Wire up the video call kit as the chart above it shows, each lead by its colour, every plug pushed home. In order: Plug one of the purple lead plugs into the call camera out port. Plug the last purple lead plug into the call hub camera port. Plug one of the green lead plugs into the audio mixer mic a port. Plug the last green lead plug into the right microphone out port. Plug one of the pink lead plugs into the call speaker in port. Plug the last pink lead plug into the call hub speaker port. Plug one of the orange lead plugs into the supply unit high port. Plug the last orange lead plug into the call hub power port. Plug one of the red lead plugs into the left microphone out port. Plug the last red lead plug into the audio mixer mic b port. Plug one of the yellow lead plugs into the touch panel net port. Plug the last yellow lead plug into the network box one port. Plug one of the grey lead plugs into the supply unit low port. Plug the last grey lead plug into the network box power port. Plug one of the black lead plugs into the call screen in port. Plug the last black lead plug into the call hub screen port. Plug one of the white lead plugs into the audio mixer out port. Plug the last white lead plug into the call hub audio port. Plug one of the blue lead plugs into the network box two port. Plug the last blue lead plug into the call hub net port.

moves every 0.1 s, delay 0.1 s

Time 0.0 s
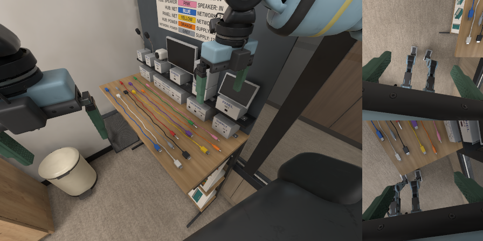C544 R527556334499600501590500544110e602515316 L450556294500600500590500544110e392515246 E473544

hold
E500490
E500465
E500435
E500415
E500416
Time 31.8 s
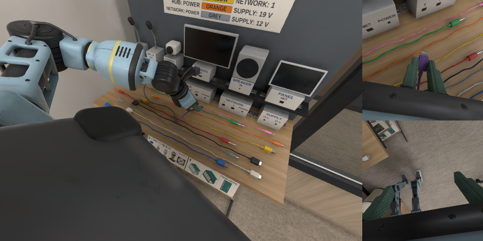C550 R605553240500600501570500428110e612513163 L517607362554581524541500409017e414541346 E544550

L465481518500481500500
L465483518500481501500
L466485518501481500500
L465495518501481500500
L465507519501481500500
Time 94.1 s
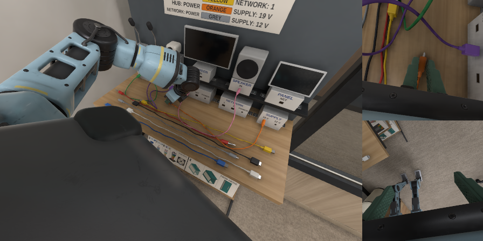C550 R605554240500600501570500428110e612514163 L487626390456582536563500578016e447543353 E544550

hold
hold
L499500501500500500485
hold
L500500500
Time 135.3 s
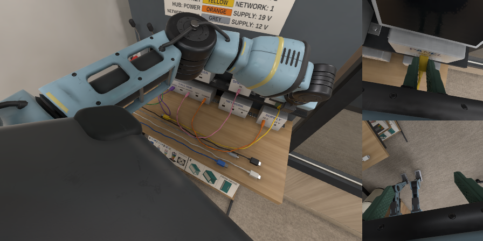C550 R605555240500600501570500428110e612514164 L597596351531580550585500447015e505534329 E544550

L499500498
hold
L499500498499500500510
L499500498499500500507
hold
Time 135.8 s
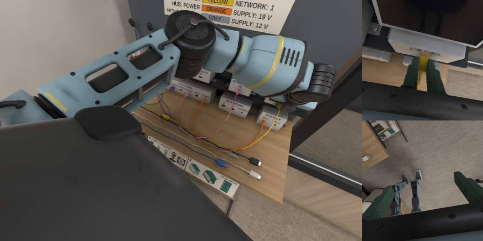C550 R605555240500600501570500428110e612514164 L597596351532581550585500447022e505534329 E544550

hold
L499499499
L496493495
L490487490501498500500
L475483487501493500500
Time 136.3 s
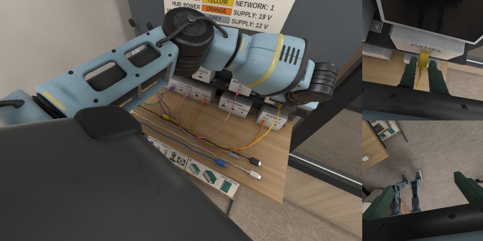C550 R605555240500600501570500428110e612514164 L594593348531581551585500448022e503531330 E544550

L461483487500488500500e482477511
L454487494500483501500
L454493500500481501500
L456498505499481501500
L458498509499481500500e481493510
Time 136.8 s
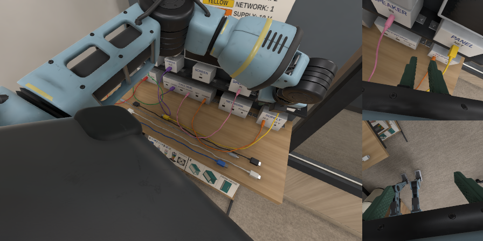C550 R605555240500600501570500428110e612514164 L570588347514581557597500477022e493523337 E544550

L459499511500481500500e483495509
L460500512500481501500e484496508
L461499512500481501500e483496508
L460501512499480501500e482500509
L460501511500481500500e481500509
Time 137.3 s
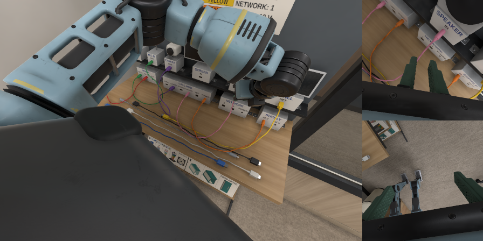C550 R605555240500600501570500428110e612514164 L549587353493581558599500513022e483521341 E544550

L459502509500481500500e481499508
L459503508500481500500
L458507508500481500500
L458511507499481501500
L458515507499481501500
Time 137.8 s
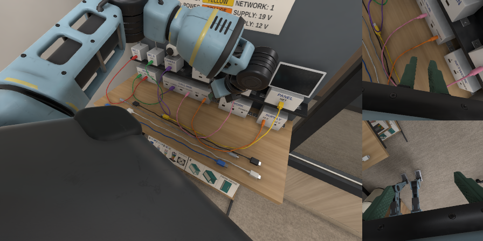C550 R605554240500600501570500428110e612514164 L526591358473582551589500546022e471522347 E544550

L458519507500482500500e477509508
L457523507500482500500e478510507
L458526506500481500500
L458527506500481500500
L458526507500481500500
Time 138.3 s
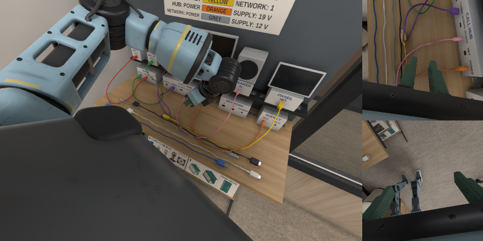C550 R605555240500600501570500428110e612514164 L506603362459582541570500571022e459529351 E544550

L458526507500482500500
L460527506500483500500e475514503
L464526505500484500500e480510501
L476522504500489500500e486510501
L489516502500495500500e496507500
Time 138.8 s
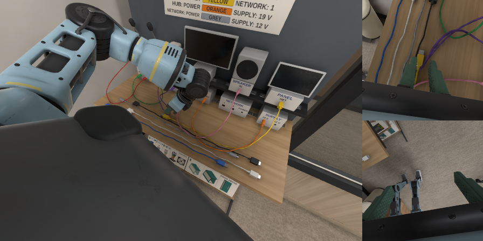C550 R605555240500600501570500428110e612514163 L486618365449582526546500589022e447535353 E544550

L495511499
L502500501500500499500
hold
hold
hold
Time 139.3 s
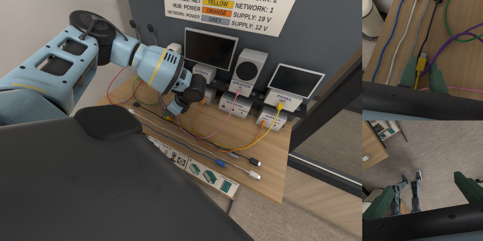C550 R605556241500600501570500428110e612515164 L486620365449582526545500589022e447539353 E544550

hold
L500500500500500500478
hold
hold
hold
hold
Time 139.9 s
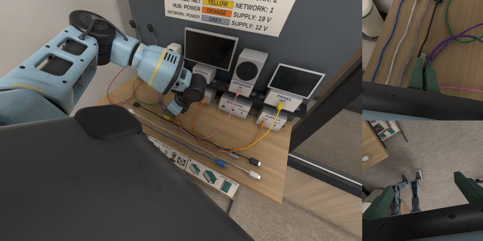C550 R605556241500600501570500428110e612515164 L486620365449582526545500589003e447539353 E544550

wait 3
Re500506501 L495496505500502500500e491503500
L490493510500504500500
L482494517500507500500
L478496524501510500500
L475504524500510500500e469507496
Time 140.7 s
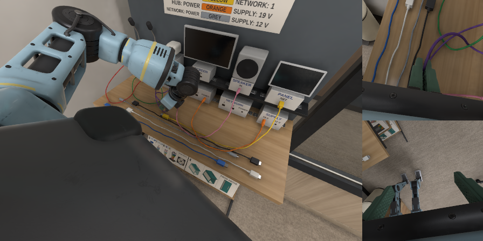C550 R605554240500600501570500428110e612514163 L478616373452582532556500583003e437536352 E544550

L479507522500510500500e471510495
L485507516500507500500e480509496
L492505509501504500523e491504498
L496505503e495505499
Le499501500
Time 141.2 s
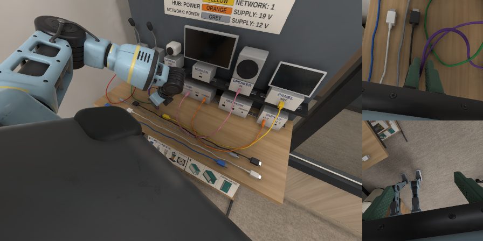C550 R605554240500600501570500428110e612514164 L472619379455582536563500578026e428541351 E544550

hold
hold
hold
hold
L504498495500498500500
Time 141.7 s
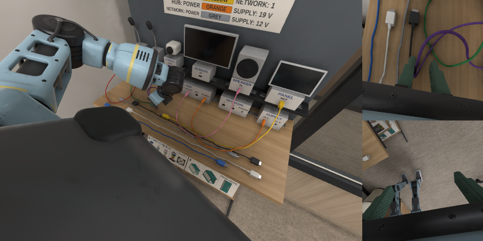C550 R605553240500600501570500428110e612514163 L472618379455582536563500578026e428540351 E544550

L510495490500496500500
L517493483500493500500
L522494478500490500500
L523499476499490500500
L521504478499491500500
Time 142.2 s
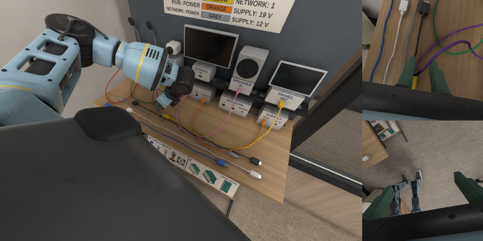C550 R605553240500600501570500428110e612514163 L481616370451582530552500586026e438540352 E544550

L516505484500493500500
L510505490500495500500
L504502496
hold
L500500499
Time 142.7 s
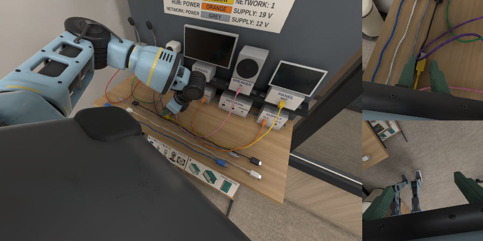C550 R605553240500600501570500428110e612514163 L485618365449582526545500589026e444541353 E544550

Le502496500
hold
hold
L500504501500502500493
L500508502500505499500
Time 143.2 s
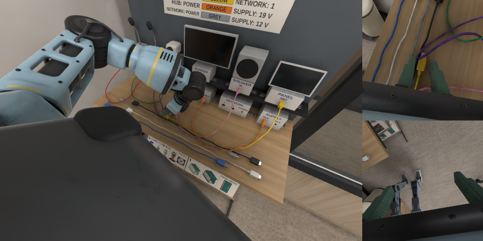C550 R605553240500600501570500428110e612514163 L486618365449582526546500589026e444541353 E544550

L500512502500505499500
L499513502500504500500
L500513501
L500511500
L500508500
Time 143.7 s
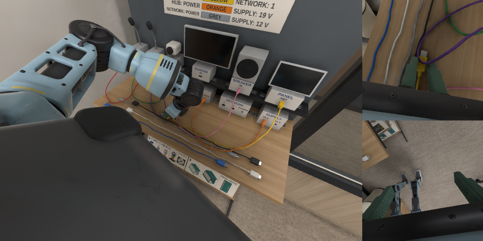C550 R605553240500600501570500428110e612514163 L486625365451582529551500586019e445544353 E544550

L500506500
L500503500
L500503500
L500503500500500499480
hold
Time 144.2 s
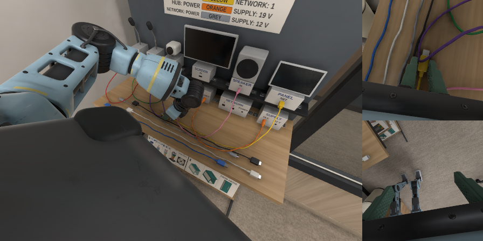C550 R605553240500600501570500428110e612514164 L486626365451582529551500586019e445544353 E544550

hold
hold
hold
hold
hold
hold
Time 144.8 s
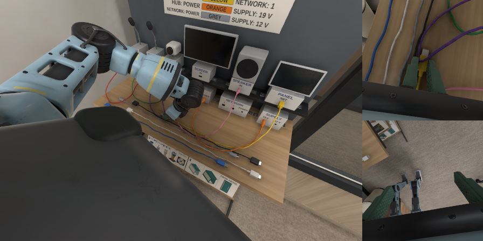C550 R605553240500600501570500428110e612514164 L486626365451582529551500586017e445544353 E544550

hold
hold
hold
hold
hold
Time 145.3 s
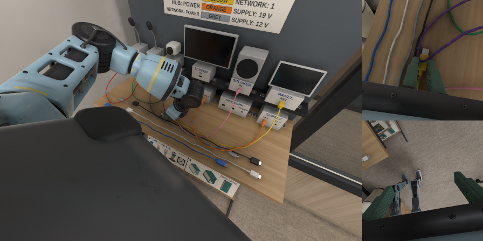C550 R605553240500600501570500428110e612514164 L486625365451582530551499586016e445544353 E544550

hold
L500492500500501500500
L502479500500503500500
L508469499500508500500e496483499
L513467497500514500500e499482499
L516470496500518500500e501483499
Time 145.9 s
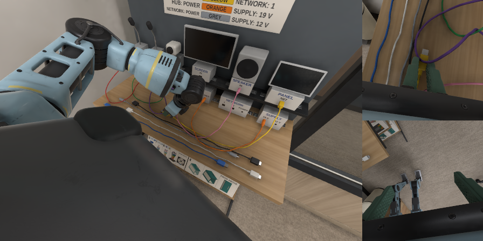C550 R605555240501600501570500428110e612514164 L489616365455582536561499579015e444540353 E544550

L516478495499519500500
L517481496500519500500
L516485496500519500500
L516487496500519500500
L516489495499519500500
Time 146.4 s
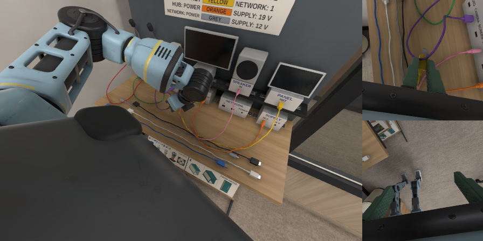C550 R605555240500600501570500428110e612514164 L497606363469582548583499556015e444535353 E544550

L516491495499519500500
L516492496499518499500e499492500
L516494496499518499500
L516495495500519500500
L517496496500519500500
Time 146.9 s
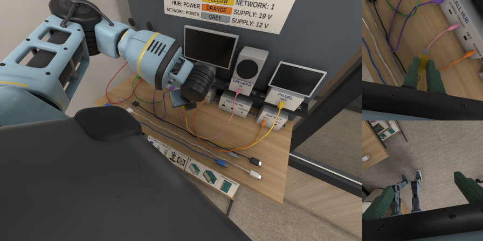C550 R605554240500600501570500428110e612514163 L505601360487583555597499524015e443531352 E544550

L517499495499519500500
L516500495499519500500
L516502495500519499500e498497499
L516504496500519499500
L516507496499519500500
